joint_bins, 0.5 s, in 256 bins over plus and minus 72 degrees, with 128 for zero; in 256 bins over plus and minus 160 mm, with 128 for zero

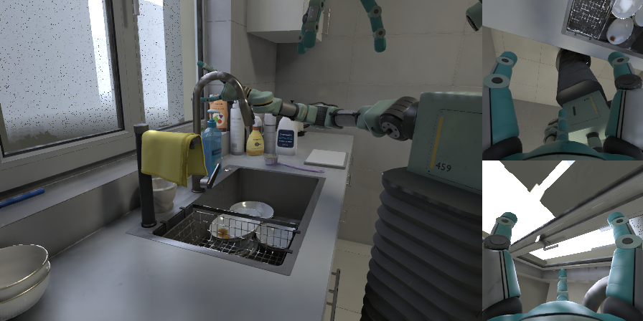R joints -35 80 48 103 -9 -43 -11, 494 -705 617, 79 -50 34, 61 69 -39, 142, tips 0 -82 147, 71 41 147, -71 41 147. L joints 142 -15 -117 30 -96 154 -109, 449 -68 686, 0 0 -100, 0 -100 0, 142, tips 0 82 147, 71 -41 147, -71 -41 147. Torso joints 325. Camera 799 369 635, -38 -88 -28, -92 39 2

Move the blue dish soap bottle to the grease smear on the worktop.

120 119 135 151 175 82 111 255 128 128 128 128 128 128 128 128 128 128 128 127 127 128 129 127 255 128 128 128 128 128 128 128 128 128 128
